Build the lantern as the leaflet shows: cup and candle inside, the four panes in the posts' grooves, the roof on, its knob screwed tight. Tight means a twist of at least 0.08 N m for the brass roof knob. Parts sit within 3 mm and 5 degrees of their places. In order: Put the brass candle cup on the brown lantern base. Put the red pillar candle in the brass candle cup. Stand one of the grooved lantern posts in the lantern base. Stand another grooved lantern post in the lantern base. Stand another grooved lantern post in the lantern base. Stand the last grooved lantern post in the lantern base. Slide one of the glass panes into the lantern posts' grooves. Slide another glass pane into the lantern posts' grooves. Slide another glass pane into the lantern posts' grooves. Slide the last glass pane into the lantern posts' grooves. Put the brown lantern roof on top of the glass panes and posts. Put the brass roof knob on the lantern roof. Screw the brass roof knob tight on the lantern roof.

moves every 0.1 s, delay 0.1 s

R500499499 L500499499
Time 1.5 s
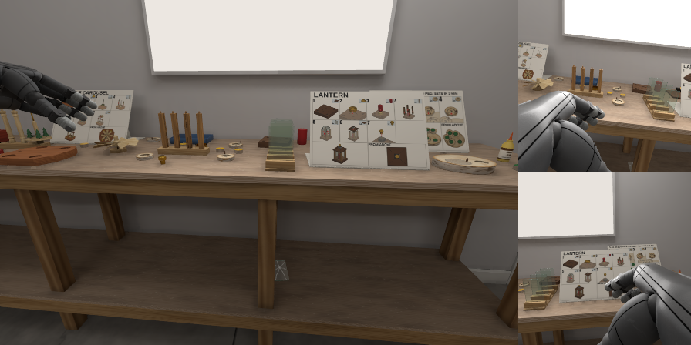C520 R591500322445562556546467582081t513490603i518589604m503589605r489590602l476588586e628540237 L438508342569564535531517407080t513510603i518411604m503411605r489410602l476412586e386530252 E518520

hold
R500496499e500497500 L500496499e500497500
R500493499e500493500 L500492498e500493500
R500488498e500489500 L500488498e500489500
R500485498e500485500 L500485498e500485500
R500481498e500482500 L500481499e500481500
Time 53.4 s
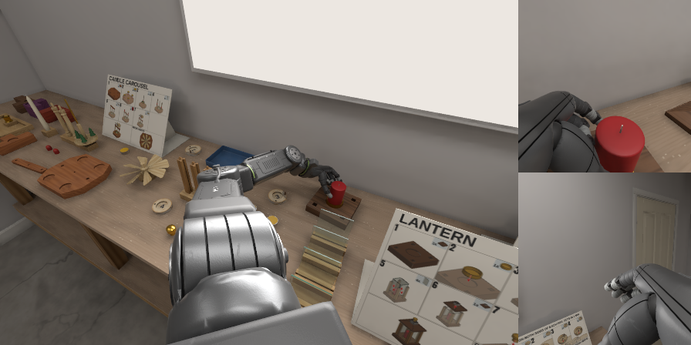C540 R629493208518562576594467504081t513490603i518589604m503589605r489590602l476588586e576533131 L568640401555568451435499424042t513499604i513424605m505464562r492466555l482467550e482592349 E576540

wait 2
L493491505
L486482511t500498500i500503500
L481471516t500492500i500509500
L480464518500499500500t500489500i500511500
L482454519500497500500t500490500i500505500
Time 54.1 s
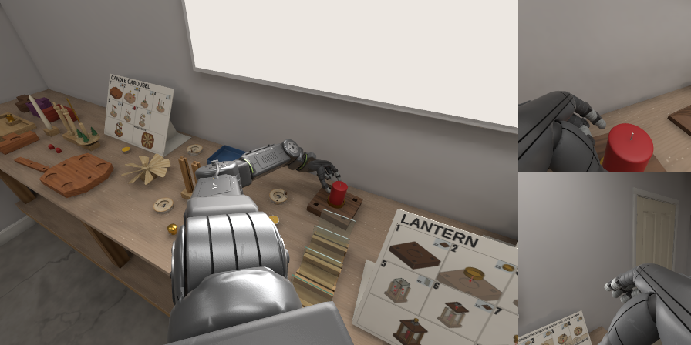C540 R628493208518562576594467504081t513490603i518589604m503589605r489590602l476588586e576533131 L564635404555568451435499424038t513496605i513427605m505464562r492466555l482467550e480589351 E576540

L484446519500496500500t500498500i500504500
L486441518500495500500t500498500
L487440518500495500500t500501500
L485440517500495499500t500493499i500507499m500500499r500500499
L480441516500495499500t500499500i499500500m500499500r499500500
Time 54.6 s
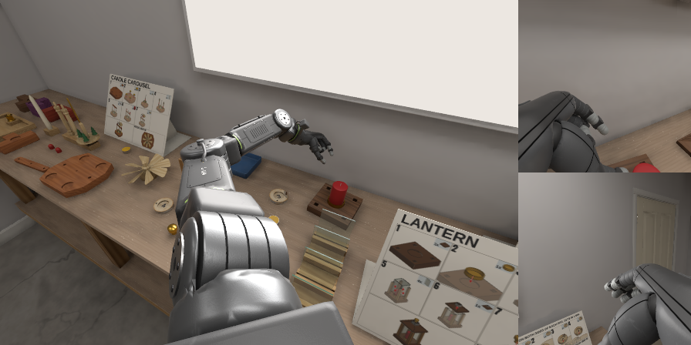C540 R629493208518562576594467504081t513490603i518589604m503589605r489590602l476588586e576533131 L556610414558568455440499420026t513488605i513435605m505464562r492466555l482467550e474575354 E577540

L471445513500495499500t500493499i500506499m500500499
L462451509499495500500t500501500i500497500m500500501r500500501e483492496
L452459504499496500500i500498500
L445466499500496500500
L439477494500493499500
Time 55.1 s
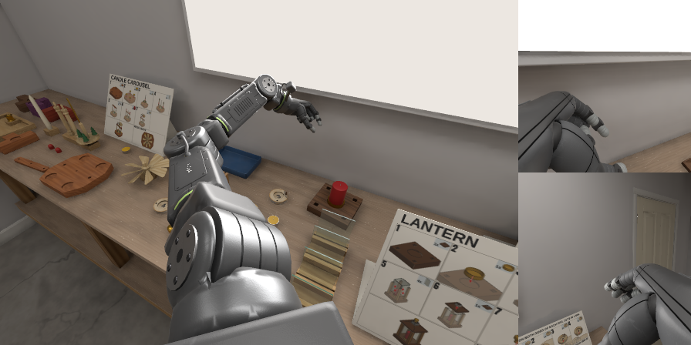C540 R629493208518562576594467504081t513490603i518589604m503589605r489590602l476588586e576533131 L541588419562567460447499416023t513485604i513436605m505463563r492466556l482467550e466573352 E577540

L438487489500489499500e463520474
L441498485500484499500
L447505483500481499500
L455511482501479498500
L461515481501478498500e474534458
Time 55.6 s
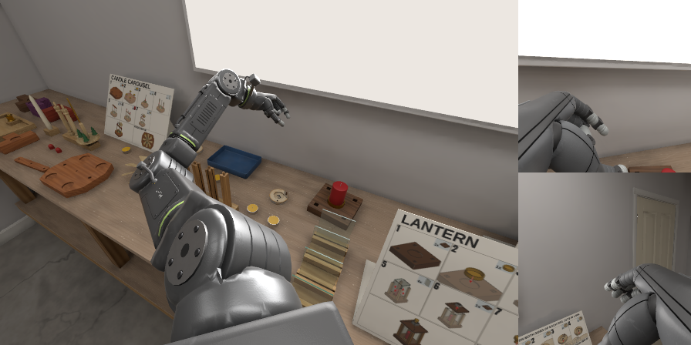C540 R629493208518562576594467504081t513490603i518589604m503589605r489590602l476588586e576533131 L519584415569567472463500407024t513486604i513436605m505463563r492466556l482467550e453581341 E576540

L464518481500478498500e479534457
L466518481500478498500
L466518482500478498500
L466517482501478498500
L466517482501479498500
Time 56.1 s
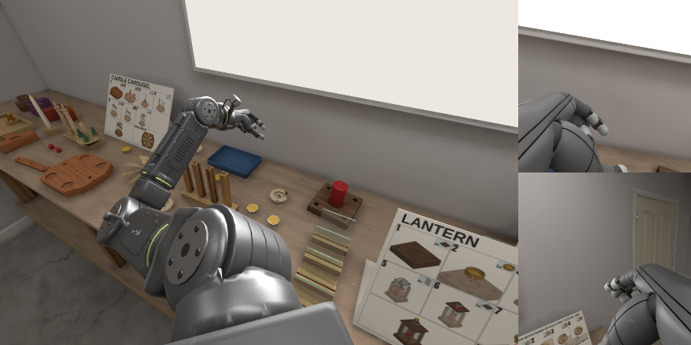C540 R629493208518562576594467504081t513490603i518589604m503589605r489590602l476588586e576533131 L501592408576565502501502400024t513486604i513436605m505463563r492466556l482467550e441596318 E576540

L467517481501479498500
L468518482500478498500
L468518482500478498500
L468518483500478498500
L468517482501478498500
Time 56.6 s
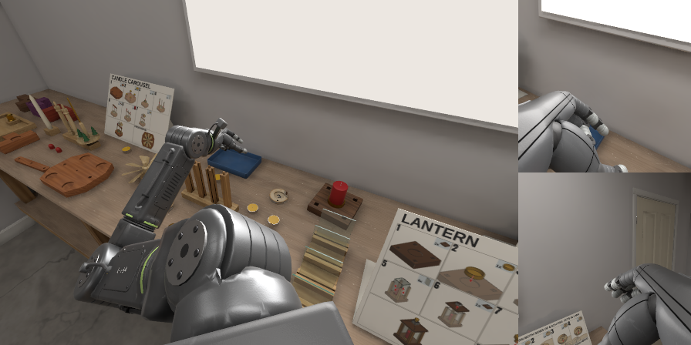C540 R629493208518562576594467504081t513490603i518589604m503589605r489590602l476588586e577533131 L487600400573562528535502406024t513486604i513436605m505463563r492466556l482467550e441606299 E577540

L468517483501478498500
L468517483501478498500e512516465
L468518483500478498500e514515467
L469518483500478499500
L469518483500478499500
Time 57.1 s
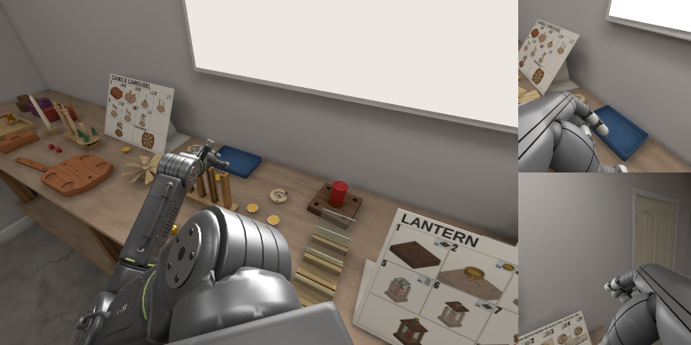C540 R629493208518562576594467504081t513490603i518589604m503589605r489590602l476588586e576533131 L472607393561559553564502424024t513486604i513436605m505463563r492466556l482467550e447614283 E576540

L469518484501478499500
L471519487501479498500
L474520491501480498500
L485520500500485499500
L494519508500490500500
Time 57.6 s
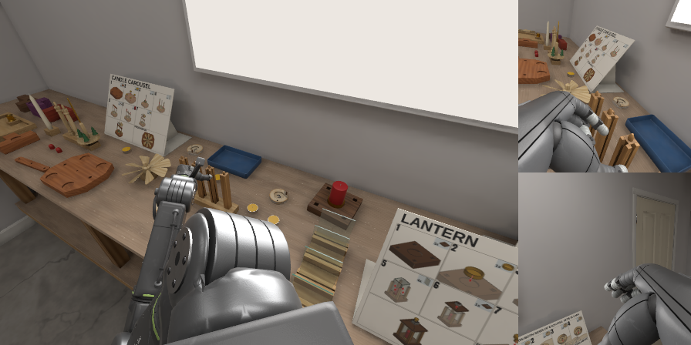C540 R629493208518562576594467504081t513490603i518589604m503589605r489590602l476588586e576533132 L459615388543557570585501448024t513486604i513436605m505463563r492466556l482467550e460622276 E576540

L500514510
L501507506
hold
hold
hold
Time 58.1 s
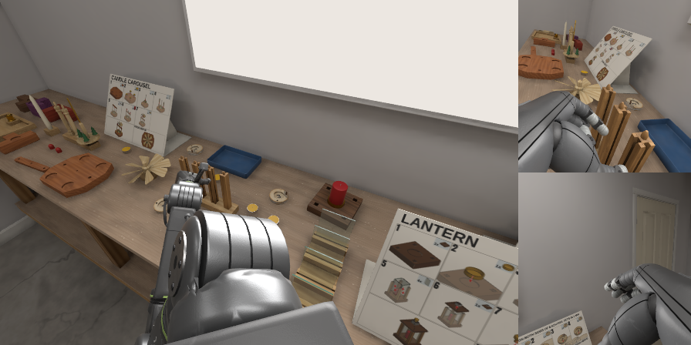C540 R629493208518562576594467504081t513490603i518589604m503589605r489590602l476588586e576533131 L458620390538557573588501453024t513486604i513436605m505463563r492466556l482467550e463624277 E576540

hold
hold
L499501502
hold
hold
hold
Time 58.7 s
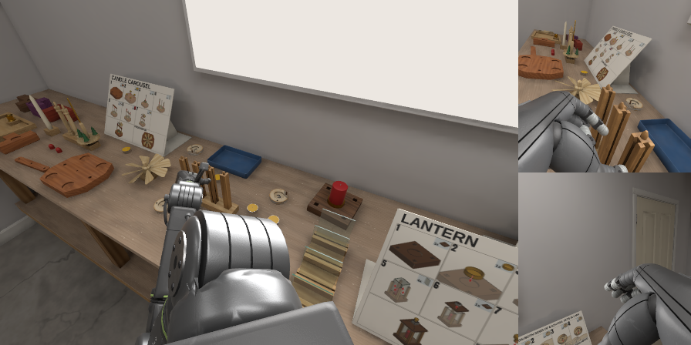C540 R629493208518562576594467504081t513490603i518589604m503589605r489590602l476588586e576533131 L458620391538557573588501453024t513486604i513436605m505463563r492466556l482467550e463624278 E577540

L503506505499500499500e495498503
L506511511e493497507
L508515515e497499510
L508515516500499500500e504502512
L508514515
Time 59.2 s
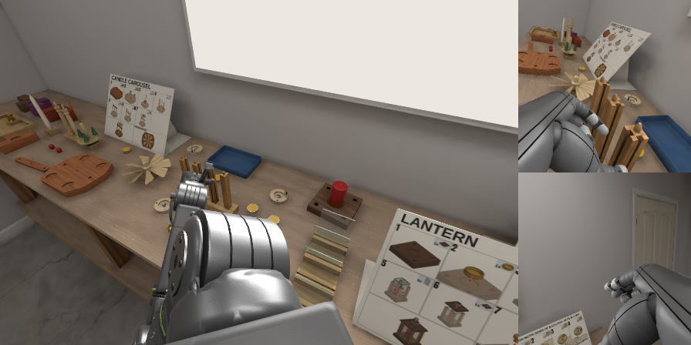C540 R629493208518562576594467504081t513490603i518589604m503589605r489590602l476588586e576533131 L461625395538557572588500453024t513486604i513436605m505463563r492466556l482467550e463624281 E577540

L507511513
L504507509
hold
hold
Lt500497500i500502500
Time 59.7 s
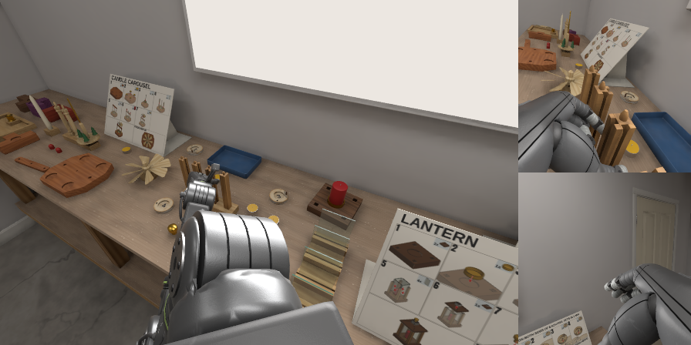C540 R629493208518562576594467504081t513490603i518589604m503589605r489590602l476588586e576533131 L463628399538557573589500454024t513486604i513436605m505463563r492466556l482467550e465625284 E576540

Lt500495500i500504500
Li500504500
Lt500496500i500504500
Lt500497500i500504500
Lt500497500i500504500
Lt500497500i500504500
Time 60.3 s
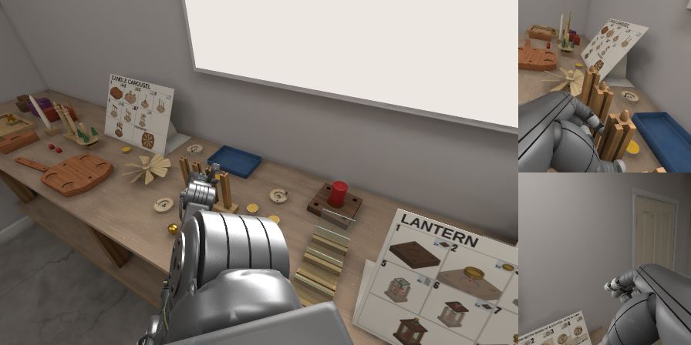C540 R629493208518562576594467504081t513490603i518589604m503589605r489590602l476588586e576533131 L463628399538557573589500454015t513480604i513441605m505463563r492466556l482467550e465625284 E577540

Lt500497500i500504500
Lt500497500i500504500
Lt500496500i500504500
Li500504500
Lt500499500i500501500
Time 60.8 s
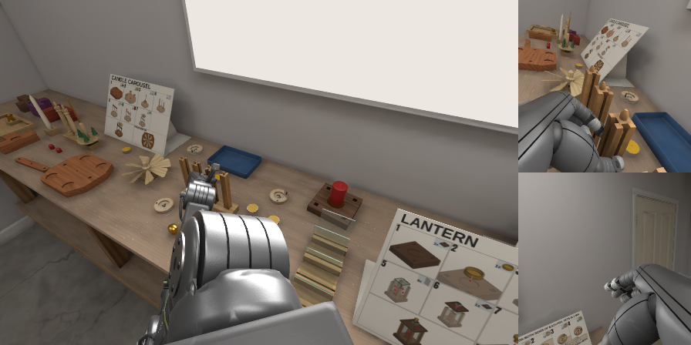C540 R629493208518562576594467504081t513490603i518589604m503589605r489590602l476588586e576533131 L463628399538557573589500454009t513476605i513446606m505463563r492466556l482467550e465625284 E577540

Lt500495498i501505498m500500499r500500499
Lt500490497i501510497m500500497r500500497l501500498
hold
Lm500500497
Lt501490498m500500497r500500498l501500498
Lr500500498
Lm500500497r500500498l500500498
hold
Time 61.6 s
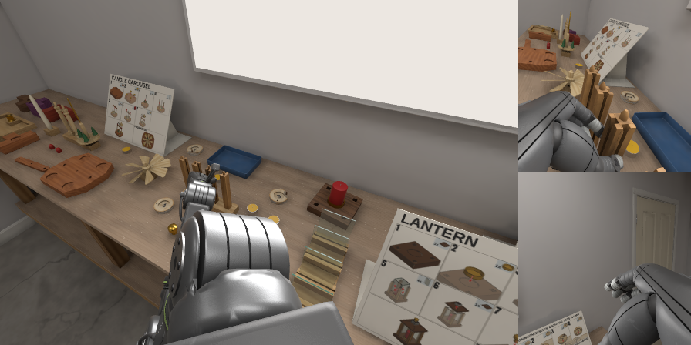C540 R629493208518562576594467504081t513490603i518589604m503589605r489590602l476588586e576533131 L463628399538557573589500454007t513475604i513447605m506463557r492466551l483467546e465625284 E577540

L500498500m500500497r500500498l500500498
L500487500
L502475502500502500500
L509466509500506500500m500499498r500499498l500499499
L518463517500511500500
L527465525500516500500e476483536
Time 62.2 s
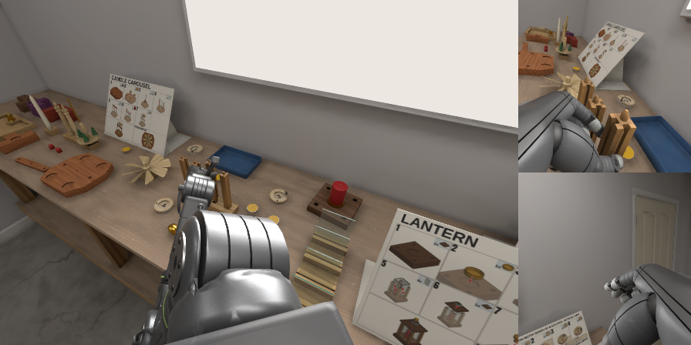C540 R629493208518562576594467504081t513490603i518589604m503589605r489590602l476588586e576533131 L465619401541558571587500450007t513475604i513447605m506463554r492466549l482466544e461623290 E576540

L534467531500520500500
L538469533500523499500r499499499l500499499
L540470534500523499500
L541472531500523500500
L544475528501523500500
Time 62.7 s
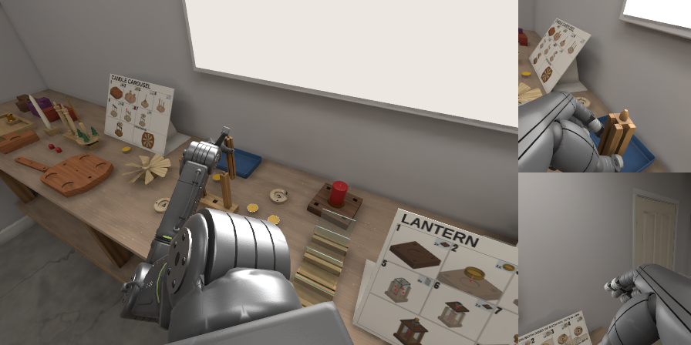C540 R629493208518562576594467504081t513490603i518589604m503589605r489590602l476588586e576533131 L482605414561558555567499426008t513475604i513447605m506462553r491465547l482465543e452612309 E577540

L547479523501523500500e496474540
L551482519501523500500e500475537
L555487514500523500500e505478535
L558491509500523499500e510481532
L560496504500522499500e513485529
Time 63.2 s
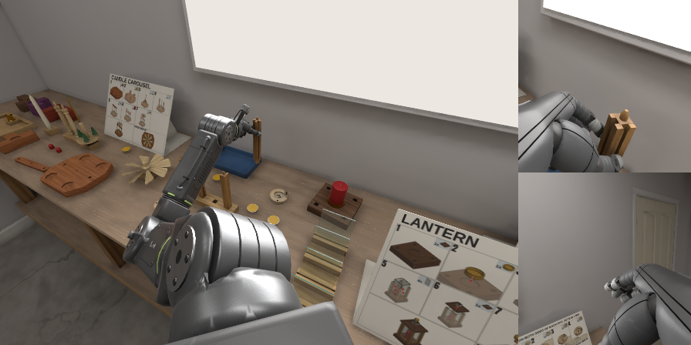C540 R629493208518562576594467504081t513490603i518589604m503589605r489590602l476588586e576533131 L505597423576558530537500407008t513475604i513447605m506462553r491465547l482465543e453602326 E577540

L562499499501521499500e516488526
L563502496501521500500e518489525
L564503495501521500500e521488526
L563504494500520500500e524486527
L563505494500520500500e527485526
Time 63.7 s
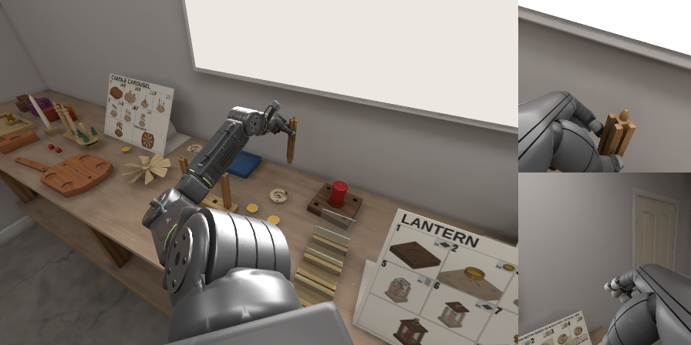C540 R629493208518562576594467504081t513490603i518589604m503589605r489590602l476588586e576533131 L534598423582558504505500400008t513475604i513447605m506462553r491465547l482465543e461596338 E577540

L563506492500520499500e530485526
L563507490501521499500
L561510485501521499500
L558513481501521500500
L554518475500522500500
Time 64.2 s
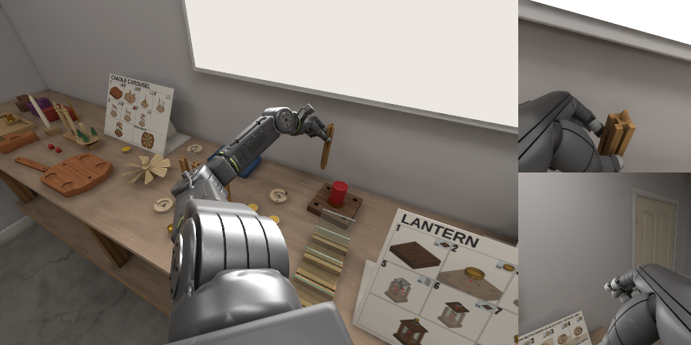C540 R629493208518562576594467504081t513490603i518589604m503589605r489590602l476588586e576533131 L562602418579557478473501404008t513475604i513447605m506462553r491465547l482465543e475591348 E577540

L550521470500522500500
L546525468500520499500
L541528470501518499500
L529529478501513499500
L517527486501508500500
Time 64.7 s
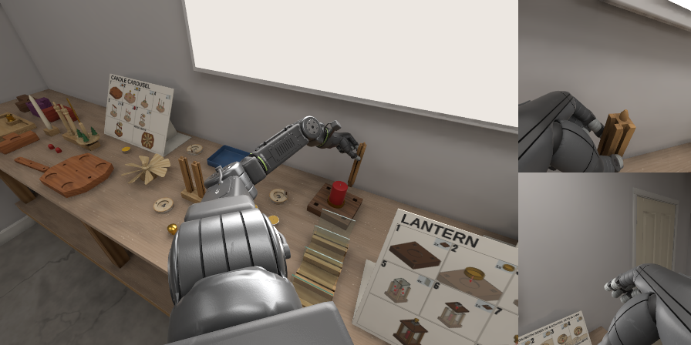C540 R628493208518562576594467504081t513490603i518589604m503589605r489590602l476588586e576533131 L583613405569557455445501417008t513475604i513447605m506462553r491465547l482465543e491594350 E577540

L506518493500503500500
hold
hold
hold
hold
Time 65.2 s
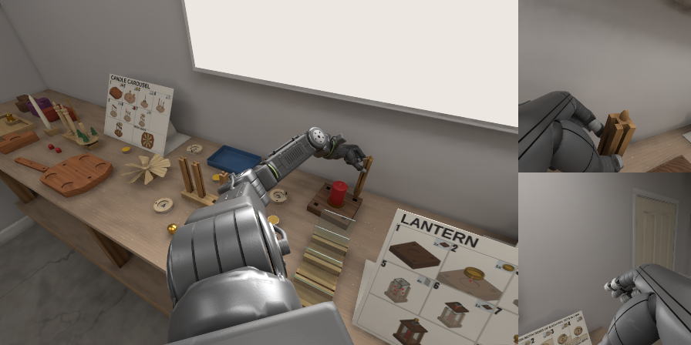C540 R628493208518562576594467504081t513490603i518589604m503589605r489590602l476588586e576533131 L586619403567557452441501419008t513475604i513447605m506462553r491465547l482465543e494596349 E577540

hold
hold
hold
L499498498
hold
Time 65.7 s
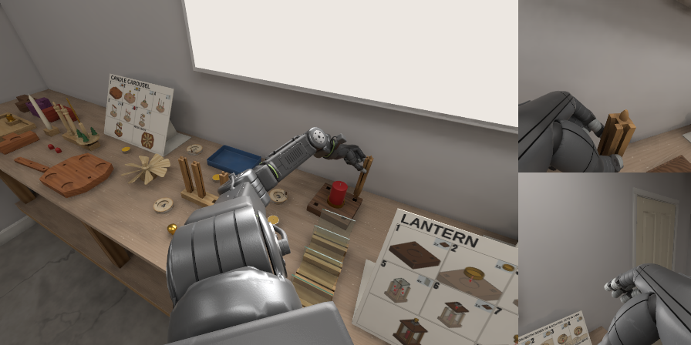C540 R628493208518562576594467504081t513490603i518589604m503589605r489590602l476588586e576533131 L586619403567557452441501419008t513475604i513447605m506462553r491465547l482465543e494596349 E576540

hold
hold
L499502499
L499504498500501501500
L499505498
L499503499
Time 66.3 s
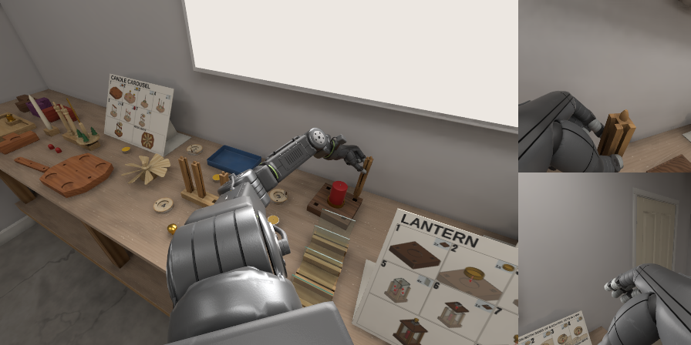C540 R628493208518562576594467504081t513490603i518589604m503589605r489590602l476588586e576533131 L586619403566557452441501419008t513475604i513447605m506462553r491465547l482465543e494596348 E577540

L499502499
L499501499
hold
hold
hold
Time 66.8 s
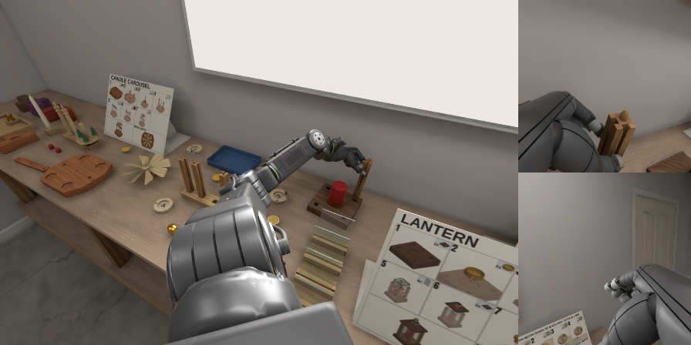C540 R628493208518562576594467504081t513490603i518589604m503589605r489590602l476588586e576533131 L586621402566558451440500420008t513475604i513447605m506462553r491465547l482465543e495596348 E577540

L499500498
L499502498
L499504498
L499505498
L499505499
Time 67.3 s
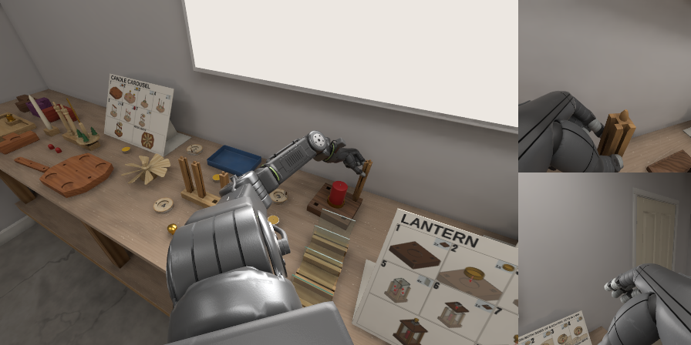C540 R628493208518562576594467504081t513490603i518589604m503589605r489590602l476588586e576533131 L586623402566558451440500420008t513475604i513447605m506462553r491465547l482465543e495597348 E577540

L499505499
L499505499
L499506499
L499506499499500500500
L499505499
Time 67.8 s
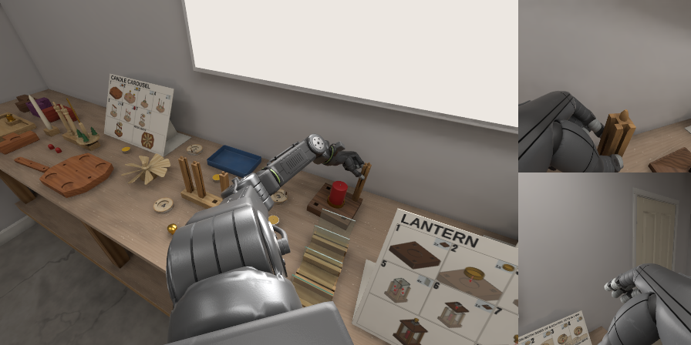C540 R628493208518562576594467504081t513490603i518589604m503589605r489590602l476588586e576533131 L586625402566558451440500420008t513475604i513447605m506462553r491465547l482465543e496598347 E577540

L499504499t502491497r500499499
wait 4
Lt501493498i501507498
Lt500498499i500502499
Lt500501500i500499500
Lt500501500i500498500
Lt500502500i500498500
